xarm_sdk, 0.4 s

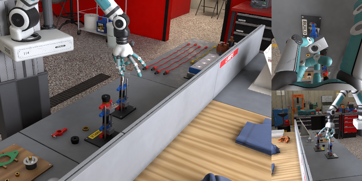R 463 315 1055, 7 6 -100, 84 -55 3, 91, tips 0 -27 147, 108 -35 132, 67 92 132, -11 17 147, 20 6 93. Camera 1576 -612 1670, -66 60 -44, 65 75 5
arm.set_servo_cartesian([463.4, 315.0, 1055.1, 178.6, -4.8, 56.8])
arm.set_gripper_position(488)
arm.move_thumb(0.0, -26.7, 147.0)
arm.move_index(108.5, -35.4, 131.8)
arm.move_middle(66.7, 92.1, 131.8)
arm.move_ring(-10.8, 16.7, 147.3)
arm.move_little(20.0, 6.5, 93.2)

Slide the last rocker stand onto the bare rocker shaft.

arm.set_servo_cartesian([462.5, 313.0, 1038.3, 176.6, -9.3, 57.0])
arm.set_gripper_position(408)
arm.move_thumb(0.0, -17.8, 143.5)
arm.move_index(108.5, -35.5, 131.7)
arm.move_middle(66.7, 92.1, 131.9)
arm.move_ring(-6.6, 5.2, 141.5)
arm.move_little(19.9, 6.5, 93.1)
